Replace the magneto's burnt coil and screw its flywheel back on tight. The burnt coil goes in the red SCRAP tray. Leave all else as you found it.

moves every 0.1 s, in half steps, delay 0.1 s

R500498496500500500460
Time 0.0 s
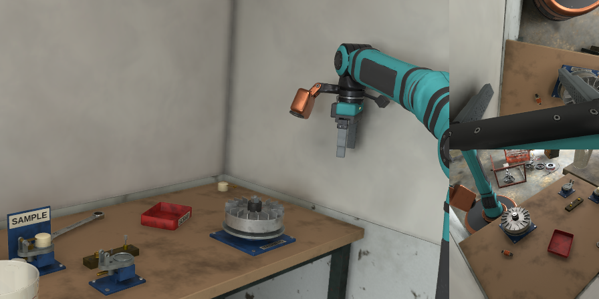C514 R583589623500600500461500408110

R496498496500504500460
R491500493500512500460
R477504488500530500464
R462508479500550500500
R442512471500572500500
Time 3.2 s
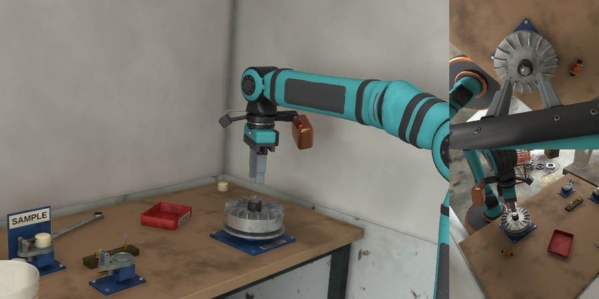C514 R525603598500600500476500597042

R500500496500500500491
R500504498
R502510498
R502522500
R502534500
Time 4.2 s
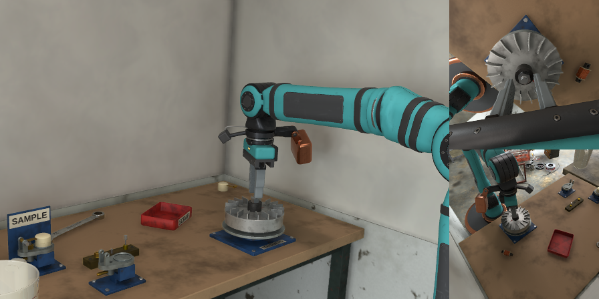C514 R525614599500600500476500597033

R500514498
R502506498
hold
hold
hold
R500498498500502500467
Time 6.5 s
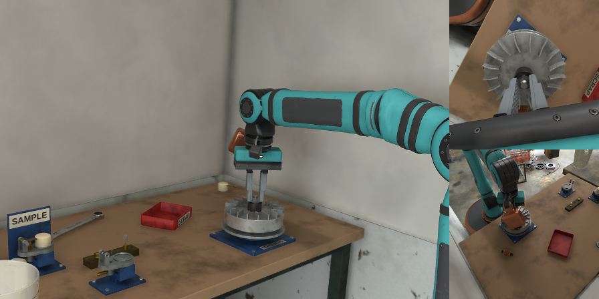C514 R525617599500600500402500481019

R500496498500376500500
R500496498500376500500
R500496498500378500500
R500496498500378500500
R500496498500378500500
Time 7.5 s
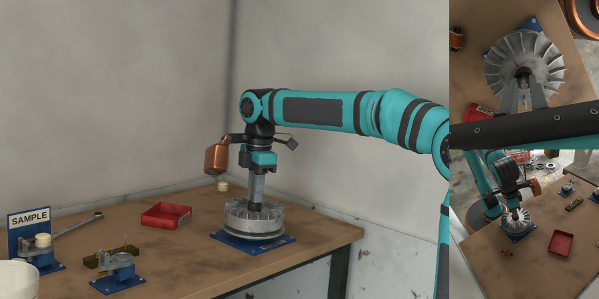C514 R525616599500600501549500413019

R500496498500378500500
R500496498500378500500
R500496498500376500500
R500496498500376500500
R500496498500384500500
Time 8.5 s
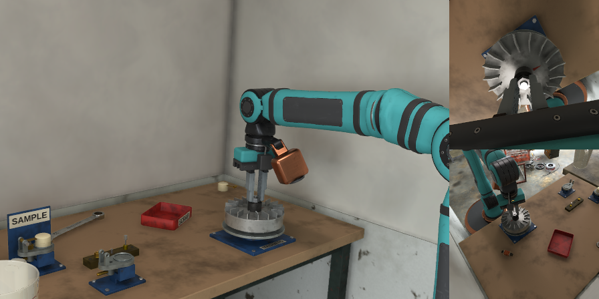C514 R525616599500600500591500542019

R500496498500502500511
hold
hold
hold
R502498496500524500500
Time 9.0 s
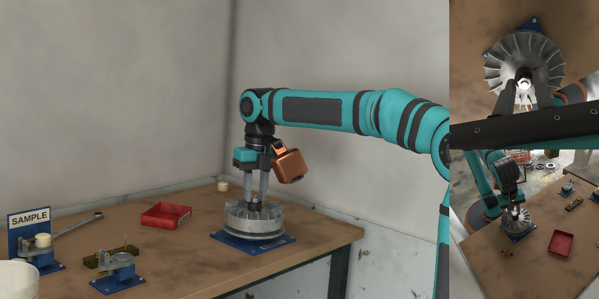C514 R525616599500600500591500542030

R502498496500566500500
R502498498500606500500
R500498498500626500500
R500498498500630500500
R500498498502632500500
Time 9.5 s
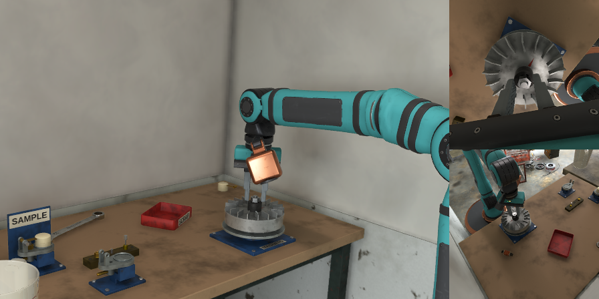C514 R525616599500600500598500481030

R502498498502632500500
R502498498502632502500
R502498496500630502500
R502496496500630502500
R500496496500630500500
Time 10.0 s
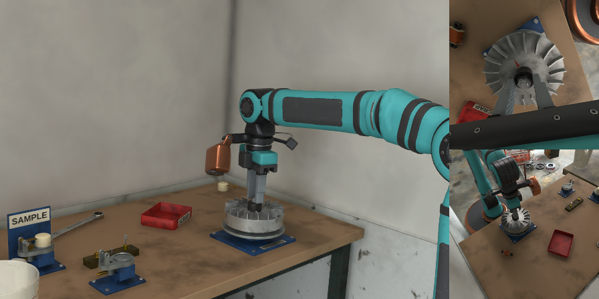C514 R525616599500600500536500407030

R500498498500630500500
R500498498500630500500
R502498498502630500500
R502496498502632500500
R500498498502632500500
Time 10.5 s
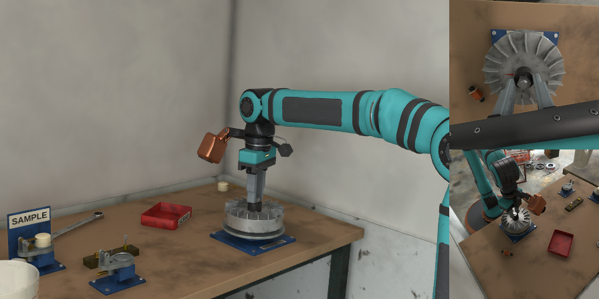C514 R525616599500600500441500419030

R500498498500632500500
R500498498500630500500
R502496496500630500500
R502496496502630500500
R502498496502630500500
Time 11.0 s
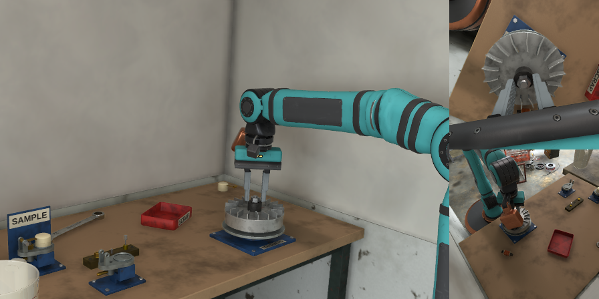C514 R525616599500600499400500508030

R500498498500630500500
R500498498500630500500
R500498498500630500500
R500498498500630498500
R500498498498632500500
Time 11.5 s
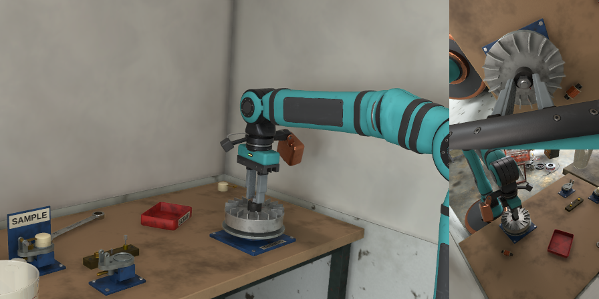C514 R525616599499600501453499588030

R500498498498608500500
R502498498500564500500
hold
hold
hold
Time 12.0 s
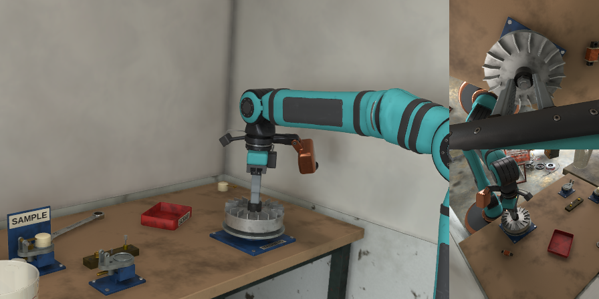C514 R525617599500600500509500600030

R500496498500500500471
hold
hold
hold
R500498498500492500500
R500498498500454500500
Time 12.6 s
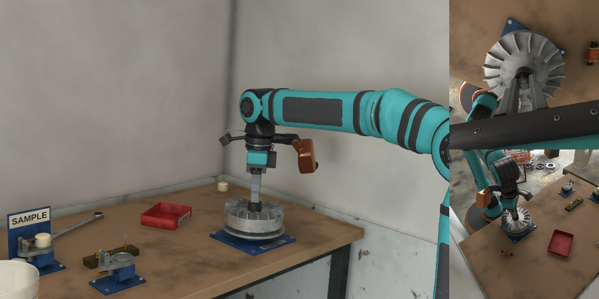C514 R525616599500600500510500600019

R500498498500412500500
R500498498500380500500
R500498498500372500500
R500498498500370500500
R500498498500370500500
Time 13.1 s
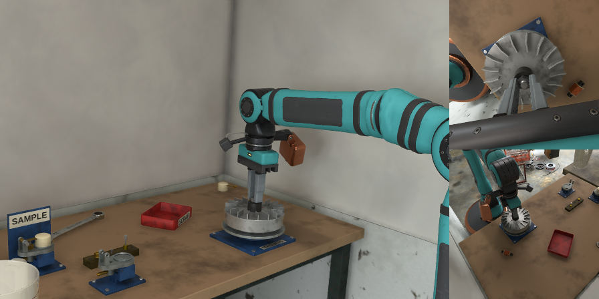C514 R525616599500600500441500581019

R500498498500368500500
R500498498500368500500
R500498498500368500500
R500498498500370500500
R500498498500370500500
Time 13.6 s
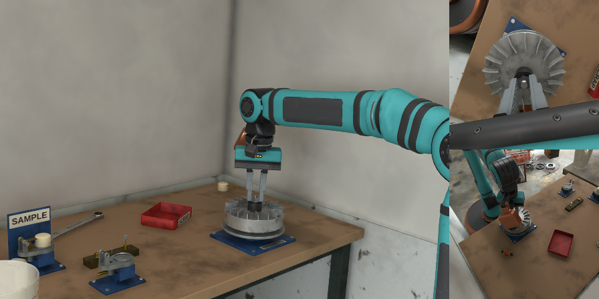C514 R525616599500600500400500493019

R500498498500370500500
R500498498500370500500
R500498498500370500500
R500498498500368500500
R500498498500368500500
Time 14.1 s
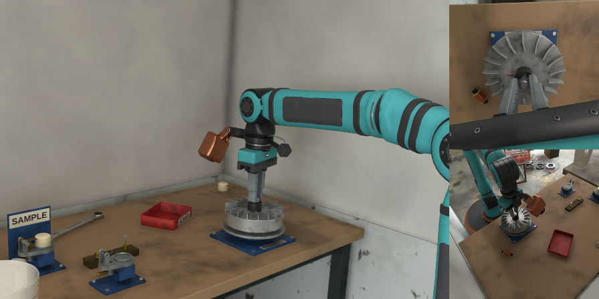C514 R525616599500600500452500412019

R500498498500368500500
R500498498500370500500
R500498498500370500500
R500498498500370500500
R500498498500370500500
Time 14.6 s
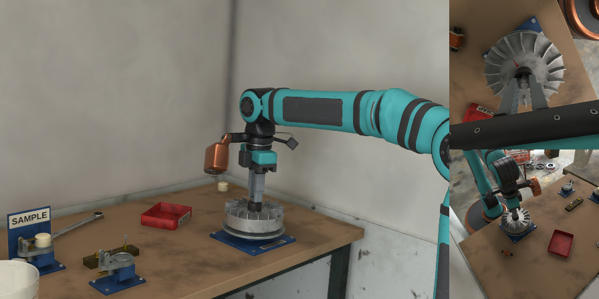C514 R525616599500600500549500413019

R500498498500370500500
R500498498500370500500
R500498498500368500500
R500498496500368500500
R500498496500376500500
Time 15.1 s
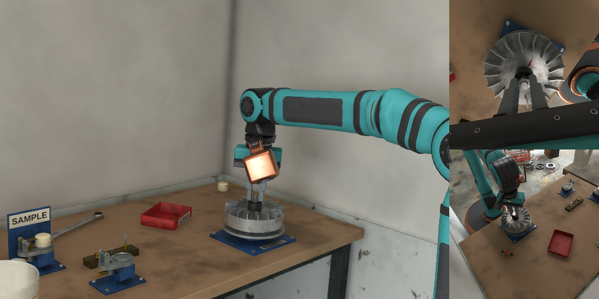C514 R525616599500600500600500495019

R500498496500414500500
hold
R500498498500490500500
hold
hold
R500498496500500500511
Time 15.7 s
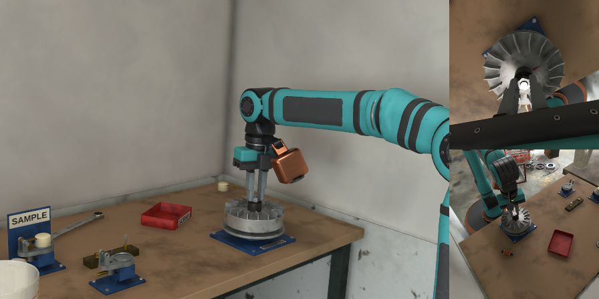C514 R525616599500600500591500542019

hold
hold
R502496498
R502496498500508500500
R502498498500544500500
R500498498500588500500
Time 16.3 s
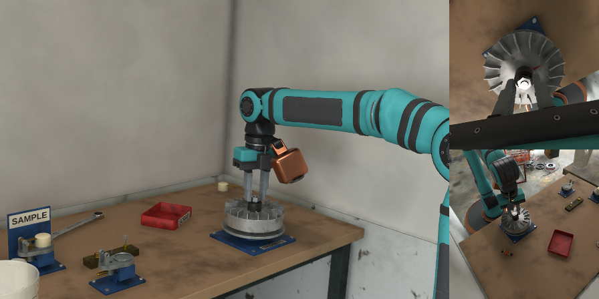C514 R525616599500600500591500541030

R500498498500620500500
R500496498500630500500
R502498498500630500500
R502498498500632500500
R502498498500632500500
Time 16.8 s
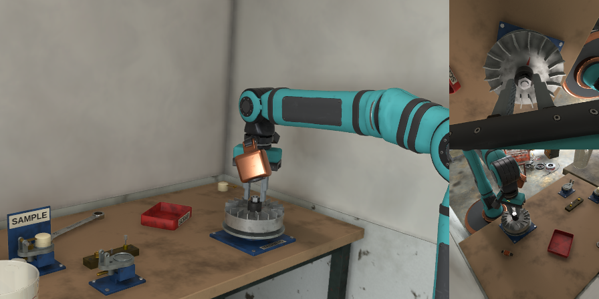C514 R525616599500600500592499462030

R500496496502632502500
R500496496502630502500
R502496496502630500500
R502498498500630500500
R502498498500630500500
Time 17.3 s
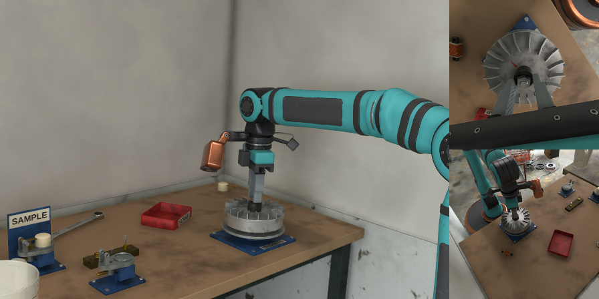C514 R525616599500600500517500401030

R500498498500630500500
R500498498502630500500
R500498498502630500500
R502498496502632500500
R502496496500632500500
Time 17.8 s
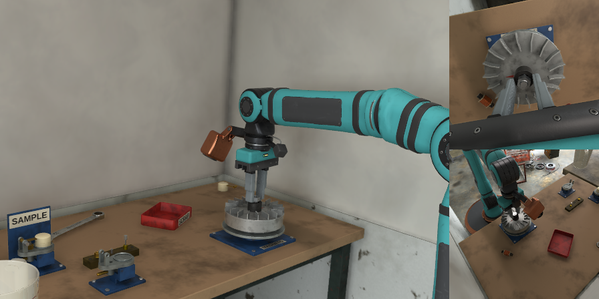C514 R525616599500600500426500433030

R500496498500630500500
R500496498500630500500
R500498498502630500500
R502498496500632500500
R500498498500630500500
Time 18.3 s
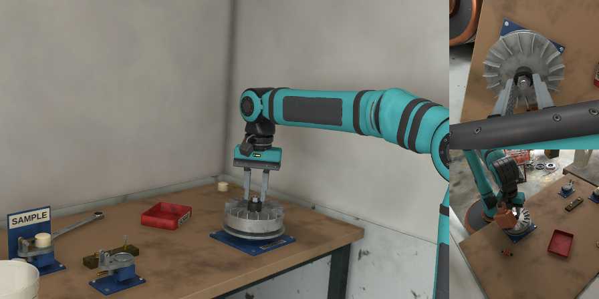C514 R525616599500600500404500527030

R500498498500630500500
R500498498500630498500
R502498498500630498500
R502496498500624500500
R500496498500586500500
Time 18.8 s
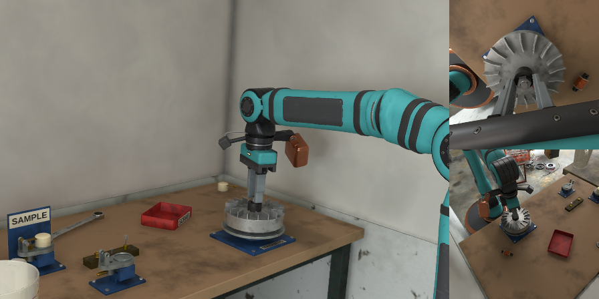C514 R525616599500600500471500596030

hold
R500498496498510500500
hold
R502498498500500500500
hold
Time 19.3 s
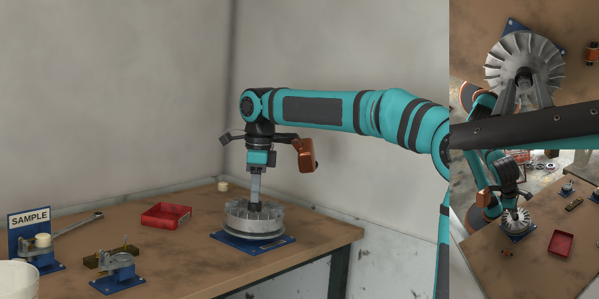C514 R525616599500600500510500600030

R502498498500500500471
hold
hold
hold
R500498498500492500500
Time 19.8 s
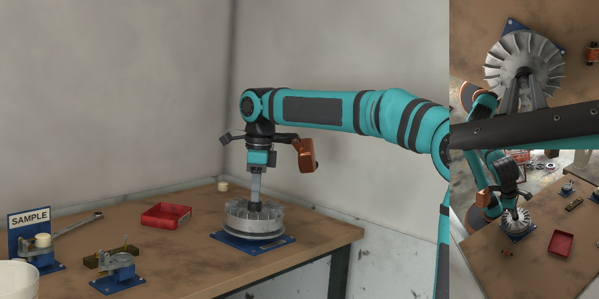C514 R525616599500600500510500600019

R500498498500454500500
R500498498500412500500
R500496498500380500500
R500496498500372500500
R502496498500370500500
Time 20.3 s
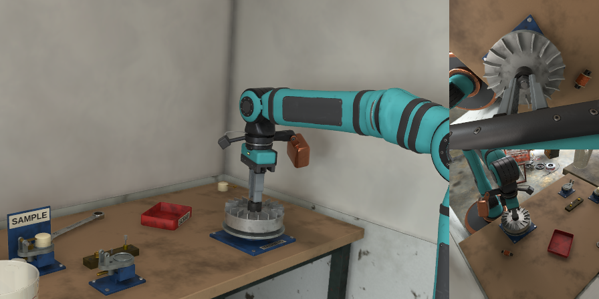C514 R525616599500600500458500591019

R502496498500370500500
R502496498500368500500
R502496498500368500500
R500496498500368500500
R500496498500370500500
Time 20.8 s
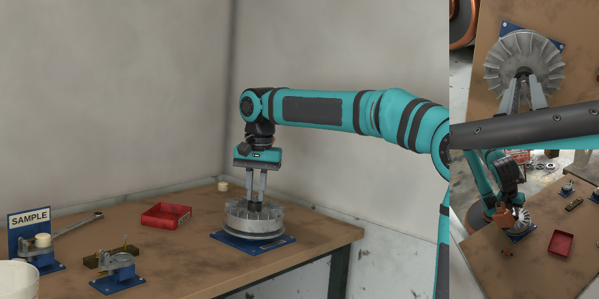C514 R525616599500600500401500513019

R500496498500370500500
R500496498500370500500
R500496498500370500500
R500496498500370500500
R500496498500370500500
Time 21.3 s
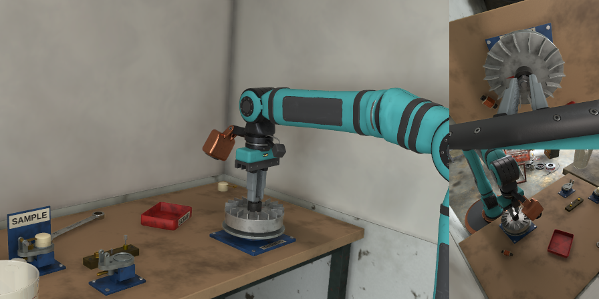C514 R525616599500600500436500423019

R500496498500368500500
R500496498500368500500
R500496498500368500500
R500496498500370500500
R500496498500370500500
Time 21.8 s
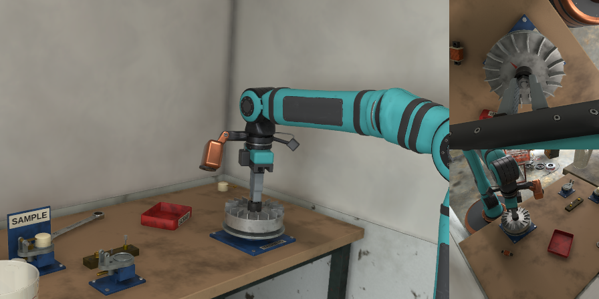C514 R525616599500600500531500405019

R500496498500370500500
R500496498500370500500
R500496498500370500500
R500496498500370500500
R500496498500368500500
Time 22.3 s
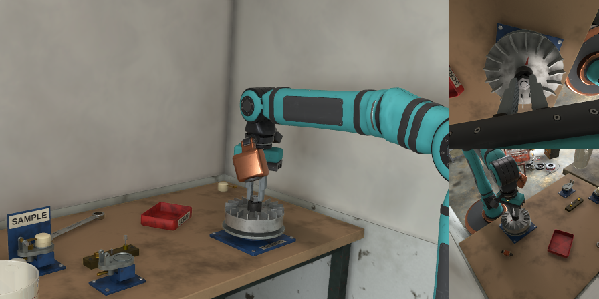C514 R525616599500600500597500475019

R500496498500376500500
R500498498500414500500
R500498498500458500500
hold
hold
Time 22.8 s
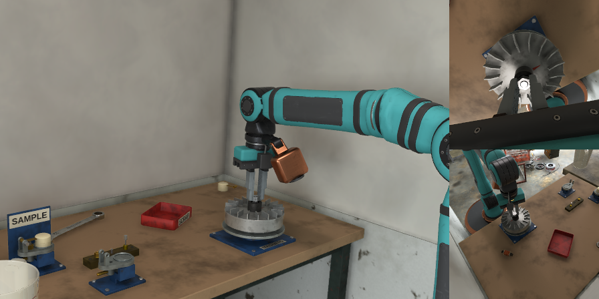C514 R525616599500600500591500542019

hold
R500498498500500500511
hold
hold
hold
R502496496500524500500
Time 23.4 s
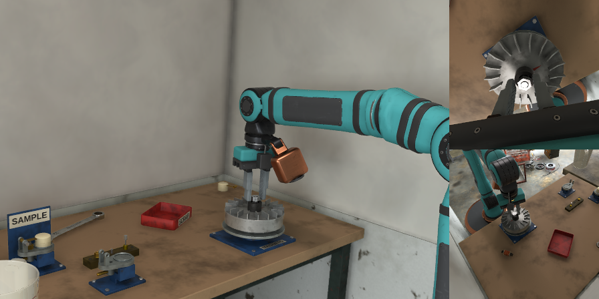C514 R525616599500600500591500542030

R502496496500566500500
R502496498500606500500
R502498498500626500500
R502498498500632500500
R500498498500632500500
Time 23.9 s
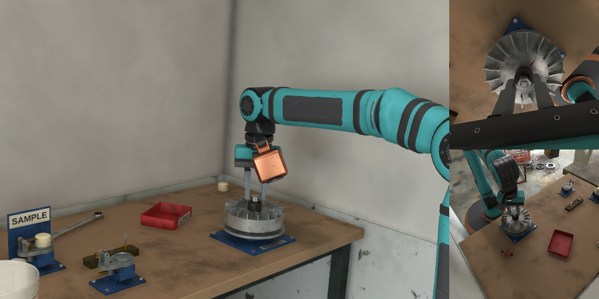C514 R525616599500600500600500491030

R500496498500632500500
R500498498502630500500
R502498496502630500500
R502498496502630500500
R502496496500630502500
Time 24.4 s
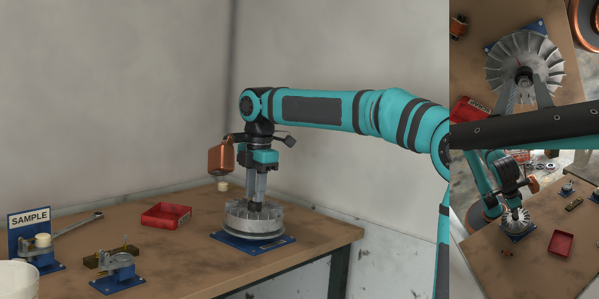C514 R525616599501600500546500411030

R500498498500630502500
R500498498500630502500
R500498498502632500500
R502496498502632500500
R502496498502632500500
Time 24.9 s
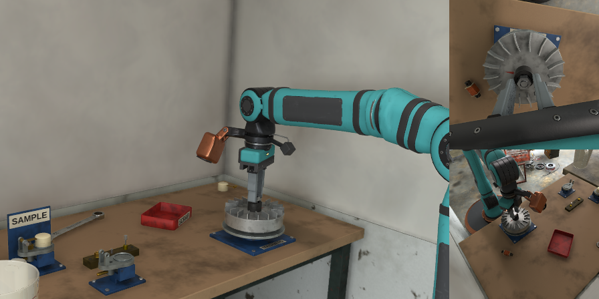C514 R525616599500600499449499414030

R502498498500630500500
R500498498500630500500
R500498496500630500500
R500496496500630500500
R502498496500630500500
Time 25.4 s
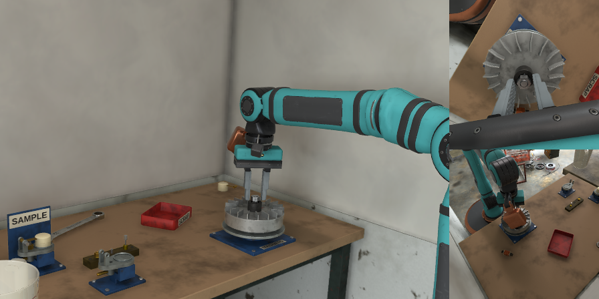C514 R525616599500600500400500497030

R500498498500630498500
R500498498500630498500
R500496498500632498500
R502498498500632500500
R502498498500632500500
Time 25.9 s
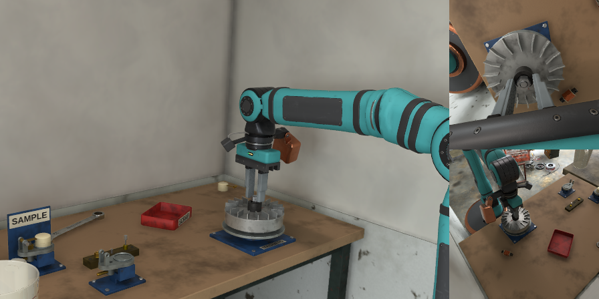C514 R525616599500600500444500583030

R500498498500606500500
R500498498500562500500
hold
R502498498500504500500
hold
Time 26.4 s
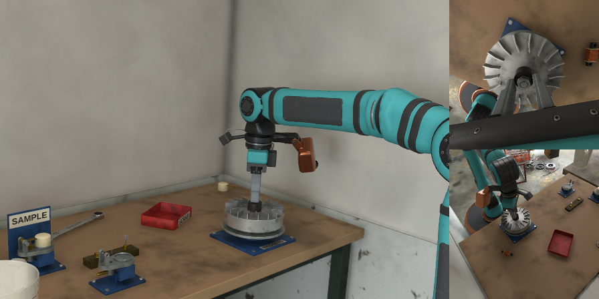C514 R525616599500600500509500600030

hold
hold
R500496496500498500471
hold
hold
hold
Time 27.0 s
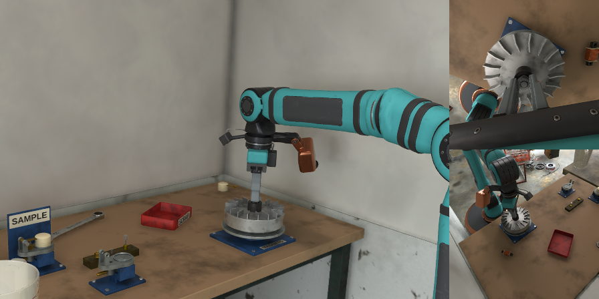C514 R525616599500600500509500600019

R500496498500476500500
R500496498500434500500
R500496498500394500500
R500496498500374500500
R500496498500370500500
